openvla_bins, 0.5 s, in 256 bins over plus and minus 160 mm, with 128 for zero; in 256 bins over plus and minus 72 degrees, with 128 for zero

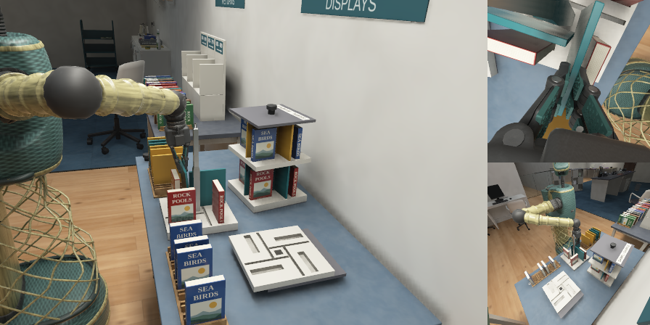R -224 12 1347, 6 92 38, -95 17 -27, 8. Base. Camera 725, 4 -92 -39

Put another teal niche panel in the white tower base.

129 129 130 129 127 131 0 128 128 128
